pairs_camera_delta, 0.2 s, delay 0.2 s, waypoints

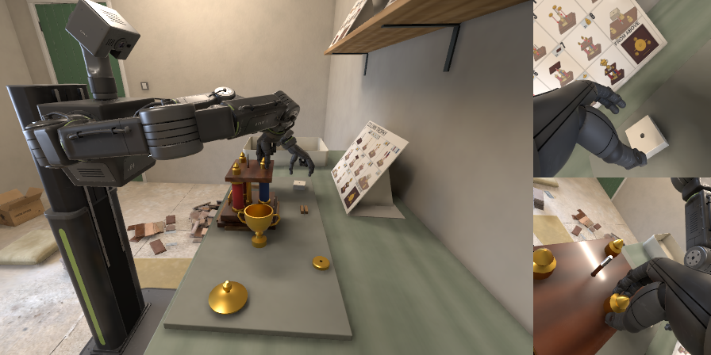R -6 -44 768, 0 93 37, -36 -35 87, 22, tips 13 21 105, 20 56 106, 5 56 106, -8 34 55, -18 33 50. L 140 -20 1006, -1 96 29, -97 -8 21, 63, tips 12 -1 105, 20 -77 105, 5 -77 106, -8 -34 56, -18 -33 50. Base. Camera 440, 0 -93 -37

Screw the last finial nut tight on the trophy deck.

R: position x=-1 y=-1 z=-1 rotation rx=+0.1 ry=+24.5 rz=+9.9 grip=-18 thumb thumb_x=+1 thumb_y=+17 thumb_z=-6 index index_x=-1 index_y=-9 index_z=-3 middle middle_x=+0 middle_y=-8 middle_z=-3 ring ring_x=+0 ring_y=+0 ring_z=-2 little little_x=+0 little_y=+0 little_z=-2 | L: position x=-1 y=+0 z=-1 rotation rx=-0.2 ry=+0.4 rz=-0.1 grip=-1 thumb thumb_x=+0 thumb_y=-1 thumb_z=+0 index index_x=+0 index_y=+0 index_z=+0 middle middle_x=+0 middle_y=+1 middle_z=+0 ring ring_x=+0 ring_y=+0 ring_z=-1 little little_x=+1 little_y=+0 little_z=+0 | base forward=+1 left=-1 turn_left=+0.0
